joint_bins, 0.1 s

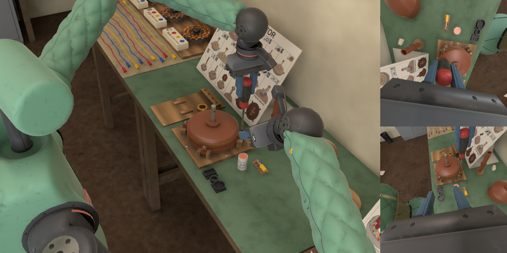R joints 108 61 -89 128 -53 51 -27, 576 -97 244, 2 77 -64, 100 -2 0, 46. L joints 119 38 -101 111 113 -88 -26, 676 87 218, 1 0 -100, -99 10 -1, 29. Torso joints 444. Camera 59 -757 963, 35 68 -65, 89 -46 -1

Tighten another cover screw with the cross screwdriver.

128 128 128 128 128 128 128 108 133 126 122 128 130 132 170 0 128
